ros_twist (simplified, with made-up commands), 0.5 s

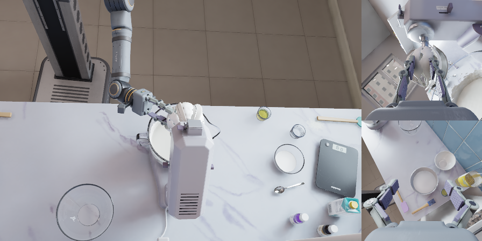R 634 -238 1142, 24 59 -77, 88 -48 -9, 106. L 490 530 1097, 53 74 41, 62 -1 -78, 31. Camera 910 465 2082, -38 10 -92, -4 99 12

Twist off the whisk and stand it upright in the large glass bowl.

right_twist: {linear: {x: 0.000, y: 0.000, z: 0.000}, angular: {x: 0.00, y: 0.00, z: 0.00}}
right_gripper: {position: 0.106}
left_twist: {linear: {x: 0.000, y: 0.000, z: 0.000}, angular: {x: 0.00, y: -0.01, z: 0.00}}
left_gripper: {position: 0.000}
